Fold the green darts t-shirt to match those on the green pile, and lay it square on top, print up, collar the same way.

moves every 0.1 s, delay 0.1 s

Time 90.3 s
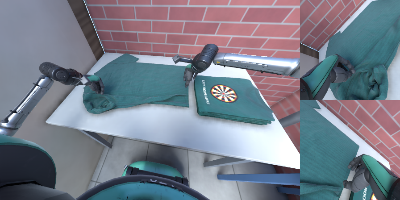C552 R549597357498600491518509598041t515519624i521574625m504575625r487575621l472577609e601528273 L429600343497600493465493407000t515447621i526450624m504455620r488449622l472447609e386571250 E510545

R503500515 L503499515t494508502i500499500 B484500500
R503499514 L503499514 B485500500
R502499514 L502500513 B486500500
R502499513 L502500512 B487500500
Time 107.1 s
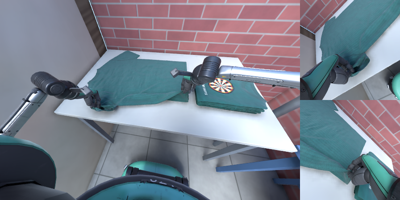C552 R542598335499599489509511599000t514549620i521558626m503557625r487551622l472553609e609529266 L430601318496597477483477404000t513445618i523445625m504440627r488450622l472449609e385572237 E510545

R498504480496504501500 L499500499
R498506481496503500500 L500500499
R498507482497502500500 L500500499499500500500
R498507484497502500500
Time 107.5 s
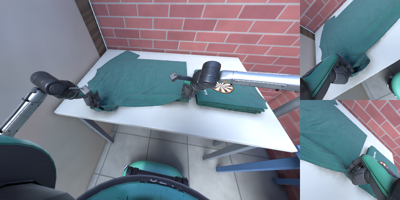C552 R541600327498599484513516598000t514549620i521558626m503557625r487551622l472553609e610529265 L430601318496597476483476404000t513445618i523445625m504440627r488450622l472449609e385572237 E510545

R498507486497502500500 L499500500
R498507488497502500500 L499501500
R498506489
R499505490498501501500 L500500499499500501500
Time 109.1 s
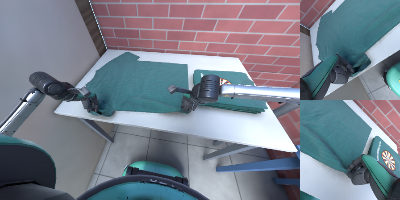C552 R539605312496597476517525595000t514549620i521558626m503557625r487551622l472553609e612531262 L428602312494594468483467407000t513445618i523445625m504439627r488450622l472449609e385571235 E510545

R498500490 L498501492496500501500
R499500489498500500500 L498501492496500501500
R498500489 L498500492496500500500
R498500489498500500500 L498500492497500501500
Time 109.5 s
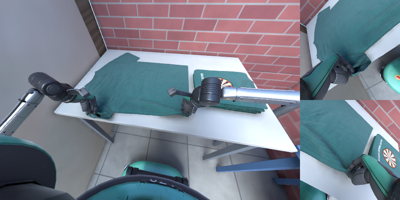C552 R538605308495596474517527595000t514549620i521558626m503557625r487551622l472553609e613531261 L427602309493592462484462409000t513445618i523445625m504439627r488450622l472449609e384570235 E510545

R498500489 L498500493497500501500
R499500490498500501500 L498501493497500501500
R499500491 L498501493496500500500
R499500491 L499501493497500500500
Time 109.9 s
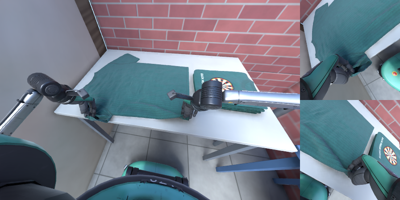C552 R538605304494596472517529594000t514549620i521558626m503557625r487551622l472553609e613531260 L426602306492591459484458411000t513445618i523445625m504439627r488450622l472449609e384570234 E510545

R498500491499500500500 L499500494497500500500
R499500492498500500500 L499500494497500501500
R499500493 L498500495
R499500494499500500500 L499501495498500501500
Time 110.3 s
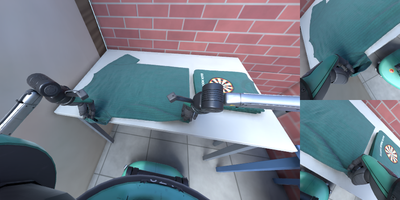C552 R537605301494595470516530594000t514549620i521558626m503557625r487551622l472553609e614531260 L426603304492589455485455412000t513445618i523445625m504439627r488450622l472449609e384570234 E510545

R499500495 L499500496
R499500496 L500500497499500500500
R500500498
hold
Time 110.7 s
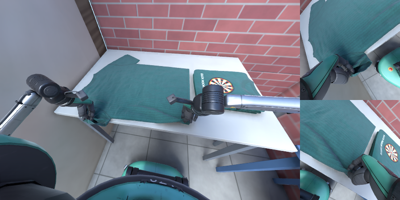C552 R537605299494595470517531594000t514549620i521558626m503557625r487551622l472553609e614532260 L425603302491589454485454413000t513445618i523445625m504439627r488450622l472449609e384570233 E510545

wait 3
R500498502499500500500 L500496502
R500497503 L500492504
R501496504499500500500 L500489506e494491511
R501496504 L501488507e491486512
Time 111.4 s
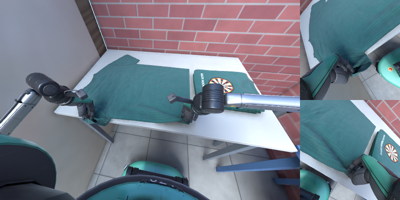C552 R537604300494595469517532593000t514549620i521558626m503557625r487551622l472553609e614531260 L425601304491589454485454413000t513445618i523445625m504439627r488450622l472449609e383568235 E510545

R501495505499500501500 L501488507e491484513
R500495505498500501500 L502487507e492485513
R501495505 L502486508e493487514
R501494506499500500500 L502485510
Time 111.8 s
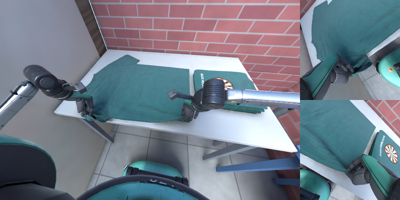C552 R537603302494594467516534593000t514549620i521558626m503557625r487551622l472553609e614530260 L426596307491589454485453413000t513445618i523445625m504439627r488450622l472449609e380562241 E510545

R501494506498500500500 L502486511
R501494507e496494504 L502485512
R501495507498500500500 L502485513499500499500
R501494507498500500500 L502484514
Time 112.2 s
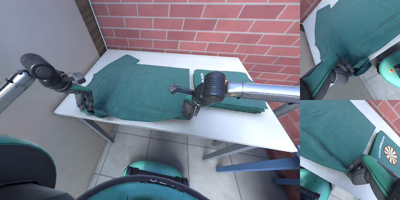C552 R538601304494593465516536592000t514549620i521558626m503557625r487551622l472553609e613528261 L427590311491588454485453413000t513445618i523445625m504439627r488450622l472449609e378557247 E510545

R502495508498500501500 L503485516
R502494509498500501500 L504485518
R502494510498500501500 L505486521e496468522
R502494510497500500500 L504487522499499500500e498469523
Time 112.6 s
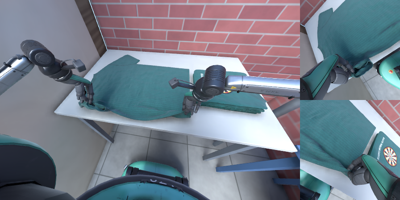C552 R538598308493592462516539591000t514549620i521558626m503557625r487551622l472553609e612528262 L429584319492588453484453413000t513445618i523445625m504439627r488450622l472449609e376547256 E510545

R502495511497500500500 L503488524e505489525
R502496511497500500500 L503489526499499500500e512511527
R502496512498500501500 L506491528e518522530
R503497512498500501500 L506493528
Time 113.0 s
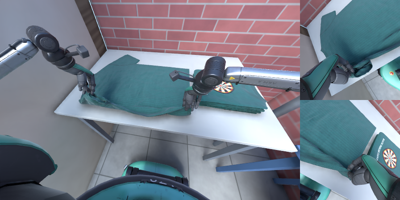C552 R539597312493591458516542589000t514549620i521558626m502557625r487551622l472553609e611527264 L430580327492587452485451414000t513445618i523445625m504439627r488450622l472449609e380548266 E510545

R503498512497500501500 L506495528499500500500
R503498513497500500500 L506496529e520510528
R503500513497500500500 L506500530499500500500e518503527
R503501512497500500500 L505502530499501501500e518501525
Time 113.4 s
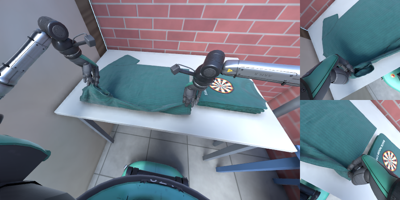C552 R540596317492589455516546588000t514549620i521558626m502557625r487551622l472553609e609527267 L432578339492586450485450415000t513445618i523445625m504439627r488450622l472449609e388552278 E510545

R503503512497500501500 L505505529
R502502512498500501500 L505506528499500501500
R502504512498500501500 L505509526
R503504511498500500500 L505511525499500500500
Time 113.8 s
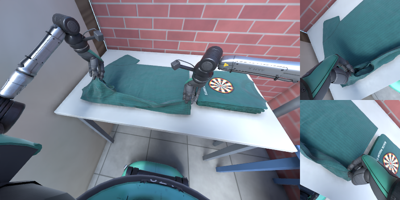C552 R541597322491587452515549586000t514549620i521558626m502557625r487551622l472553609e606528269 L434580350491585448485447416000t513445618i523445625m504439627r488450622l472449609e396554287 E510545

R503505511497500500500 L504513523499500500500
R502505510497500500500 L504513522499500500500
R502506509498500501500 L504514520499500500500
R501506508498500501500 L503515518499500500500
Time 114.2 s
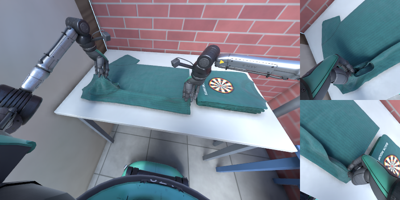C552 R542599326491585448515553584000t514549620i521558626m502557625r487551622l472553609e604529271 L437586361491584446485445418000t513445618i523445625m504439627r488450622l472449609e404554293 E510545

R502506507 L502516516499500501500
R501506506499500500500 L502516514
R501506505499500500500 L503515512499500501500
R501506505 L503515511499500500500t508476483
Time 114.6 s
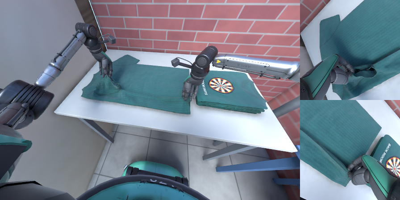C552 R542601329490584446514555583000t513549620i521558626m502557625r487551622l472553609e602531273 L437592366490583445486444418000t513445618i523445625m504440627r488450622l472449609e409555296 E510545

R501506505499500500500 L502515510
R501506504499500500500 L502515508499500500500
R500505503499500500500 L501514507
R501505503499500500500 L501513507
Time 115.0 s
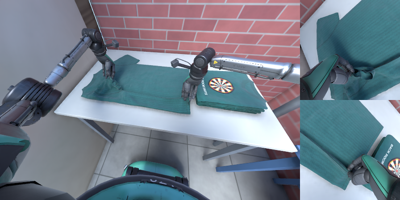C552 R543604331490583445514556582000t513549620i521558626m502557625r487551622l472553609e601532274 L438598370490582443485442420000t513445618i523445625m504440627r488450622l472449609e414555299 E510545

R501505503 L501513506500500500500
R501505503499500500500 L502512505
R500504502 L501511505499500501500
R500504502 L501509505
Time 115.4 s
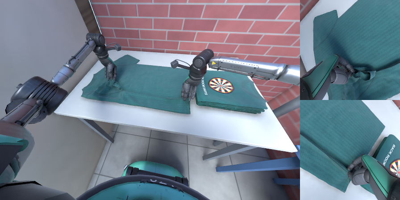C552 R543606332490582444514557581000t513549620i521558626m502557625r487551622l472553609e599533275 L439603372490581443486442420000t513445618i523445625m504440627r488450622l472449609e417555300 E510545

L500506503
hold
hold
L500499499
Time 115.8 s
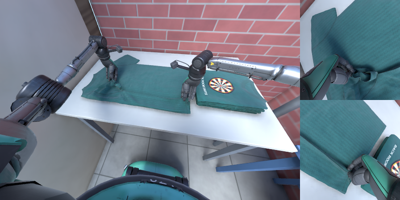C552 R543607332490582444514557581000t513549620i521558626m502557625r487551622l472553609e599534275 L439605373490581442486441420000t513445618i523445625m504440627r488450622l472449609e419555301 E510545

hold
hold
R500500502499500501500 L501500502
R501500503 L501501504
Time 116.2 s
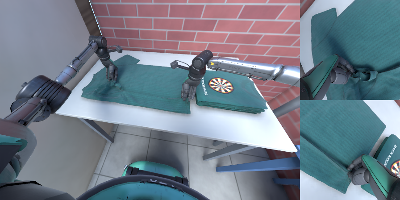C552 R543607332490582444514557581000t513549620i521558626m502557625r487551622l472553609e599534275 L439605373490581442486441420000t513445618i523445625m504440627r488450622l472449609e419555301 E510545

R501500504 L501502505
R501499505m502487494 L500502505m501518491
R500499504t505518489i499483492m502494496r500505500l500505501 L500501504t506488492i497514493m501511494r499495500l499495501
Rt503493501i499500498m502506499r500515501l500510501 Lt503513503i498496499m501498497r500488500l499488501
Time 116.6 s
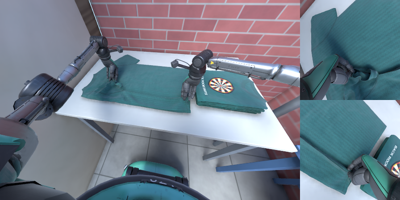C552 R544607334489581443514558580000t514549620i521558626m503557625r487551622l472553609e598534276 L439606375490581442486441420000t513445618i522445625m503440627r488450622l472449609e421554302 E510545

R500500500t501474504i499513499m501514500r500518500l500519500 L500500501t503531506i499484500m501489498r500479500l499480500
Rt501470505i499515500m500514501r501512499l500512499 Lt504536507i500482500m501488498l501483499
Rt500475503i500513501m500510501r500509499l501508499 Lt502527505i500486501l501490499
Rt500491500i500505500m500503500l501505499 Lt500509501i500495500m500497500r500496500l501495499
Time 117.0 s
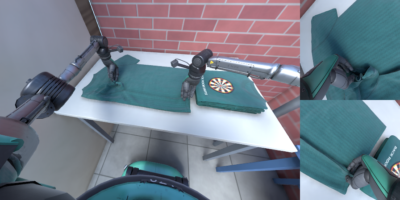C552 R543607334489581443514558580031t515525624i521571625m504571625r488568622l472570610e598534276 L439606376490581442486441420031t515475624i521430625m504429625r487430622l472428610e422554303 E510545

R500499501t500499500i500501500 L500499500
R500497502i500499500l500503500 L500498501i500501500
R501497503501500499500 L501497503t500499500
R501497504502500499500t500501500 L501497504t500499500
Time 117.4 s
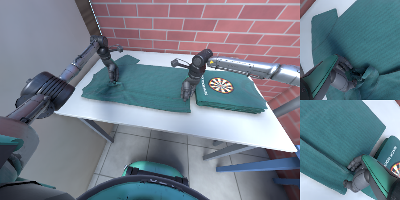C552 R544606335489581443514558580038t515521624i521573625m504573625r487573622l473575609e598534276 L439606376490581442486441420037t515480624i521428625m504428625r487427622l472425609e423553303 E510545

R501497505504500499500 L501496504
R501497506505500500500 L501496504
R501498508506500499500 L501496505501500499500
R502498509507500499500 L501496507502500499500
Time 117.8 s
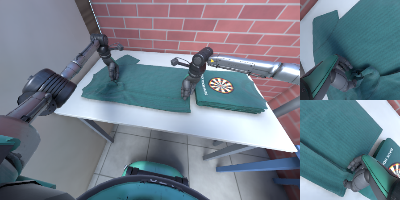C552 R544605337490585448514553583037t515521624i521572625m504573625r487573622l473575609e598533276 L440605378490581442486441420036t515479624i521428625m504428625r487427622l472425609e425551304 E510545

R502497511508500498500 L501494508504500499500
R503497512509500498500 L501493508507500499500
R502496514511500498500 L502491509510500499500
R503494515512500498500 L501490510511500498500
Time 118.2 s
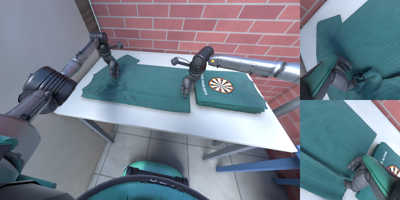C552 R545605342493590457516543589037t515521624i521572625m504573625r487573622l473575609e599532276 L440603381491585448485447416036t515479624i521428625m504428625r487427622l472425609e423552304 E510545

R504491517513500498500 L502487511513500498500
R505489519513500498500 L501485511514500497500
R505485521512501498500e501491499 L501482513515500497500
R505482521512500498500 L499482513515500497500
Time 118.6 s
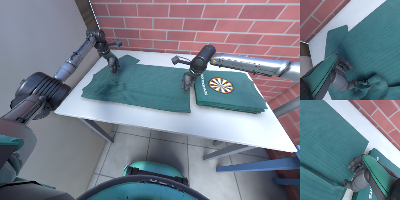C552 R547601350495596474516527595037t515521624i521572625m504573625r487573622l473575609e600530275 L441598386494593464483464408036t515479624i521428625m504428625r487427622l472425609e417554301 E510545

R505479522512500498500 L499482514515500498500
R505479521511500498500 L500483513515500498500
R504479519510500498500 L500483513514500497500e487500493
R504481515509500498500 L499486511512500497500
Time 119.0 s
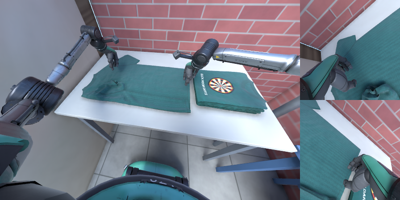C552 R549594360498599489517511598037t515521624i521572625m504573625r487573622l473575609e600527275 L441591393497599484482484403036t515479624i521428625m504428625r487427622l472425609e412555298 E510545

R503486510508500499500 L498490508511499498500
R502491507506500499500 L499494504510499498500
L500497502507500499500
R500498501
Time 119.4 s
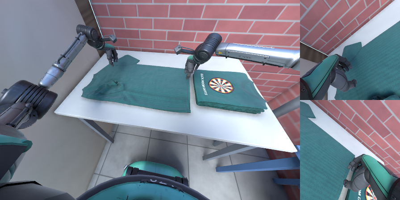C552 R550589364500600499517501598037t515521624i521572625m504573625r487573622l473575609e600526275 L441587396500600499483499402036t515479624i521428625m504428625r487427622l472425609e408556295 E510545

R500499500501500500500
hold
hold
hold
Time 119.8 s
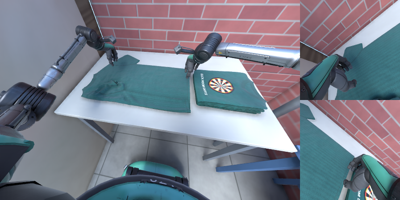C552 R550589364500600500517500599037t515521624i521572625m504573625r487573622l473575609e600526274 L441587397500600500482500402036t515479624i521428625m504428625r487427622l472425609e408556295 E510545

hold
L500499499
R499500499 L499499498 B501500499
R498500498 L497499496 B502500498
R496500497 L496500494500499500500 B504500497
R495500496500499500500 L494500493 B506501496
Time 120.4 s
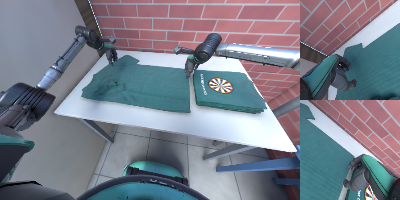C552 R549589364500600500517500599037t515521624i521572625m504573625r487573622l473575609e600526275 L440587396500600500483500402036t515479624i521428625m504428625r487427622l472425609e407557294 E510545

R493500495 L492500491500499500500 B507501495
R492500494500499500500 L490501489499499500500 B509501493
R490499492500498500500 L489500486499498500500 B510500492
R490499491500498500500 L488499484500498500500 B512501491
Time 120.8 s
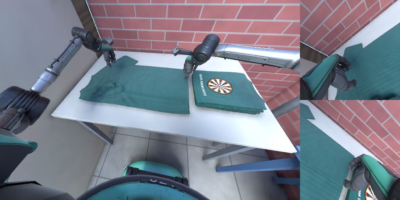C552 R546589361500600500515500599037t515521624i521572625m504573625r487573622l473575609e601526274 L436587391500600500485500401036t515479624i521428625m504428625r487427622l472425609e402557290 E510545

R489500491500498500500 L487500482500498500500 B513501490
R488500489500498500500 L486500481500498500500 B514501489
R486500488499497500500 L485500480500498500500 B515501488
R487500488 L485500478500498500500 B516501488
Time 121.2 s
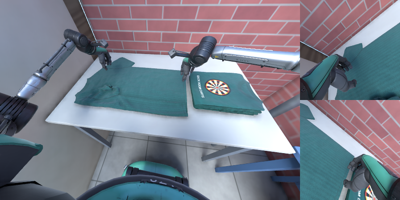C552 R542589358500600500513500599037t515521624i521572625m504573625r487573622l473575609e601526274 L432587385500600500487500401036t515479624i521428625m504428625r487427622l472425609e395557284 E510545

R486499487500498500500 L484499476499497500500 B517501487
R485499487500497500500 L483500476499497500500 B517501487
R485500486500497500500 L483499476499497500500 B517502487
R485500485500497500500 L483500475500497500500 B518502487
